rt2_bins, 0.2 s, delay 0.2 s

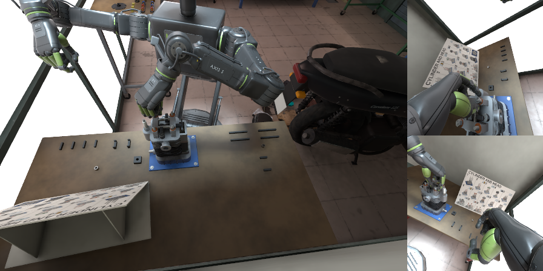R 407 -269 1094, -9 24 -97, 94 35 0, 15, tips 17 26 107, 17 68 108, 7 43 74, -10 40 66, -21 39 59. L 470 11 1027, 0 1 -100, -76 65 1, 4, tips 6 -33 125, 25 -59 126, 7 -45 70, -10 -42 62, -22 -40 56. Base. Camera 822 246 1498, -54 -10 -83, -24 97 3

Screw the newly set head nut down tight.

0 128 128 128 128 128 128 213 128 128 128 128 128 128 128 128 128 128 128 128 128 128 128 128 128 128 128 128 128 255 128 119 126 129 137 126 128 128 128 128 128 128 128 128 128 128 128 128
